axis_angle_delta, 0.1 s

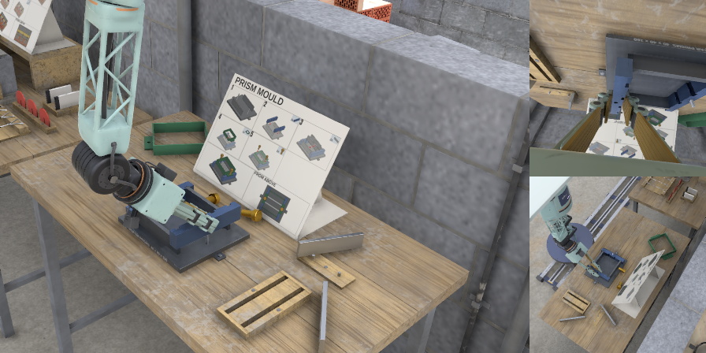R 663 -417 83, 72 -5 -70, 8 100 0, 24. Base. Camera -119 -1275 912, 64 56 -52, 68 -73 5

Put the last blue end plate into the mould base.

position: -0.1 0.1 0.1; rotation: -0.16 -0.99 0.04 0.3; gripper: 0.0
base: 0.0 0.0 0.0
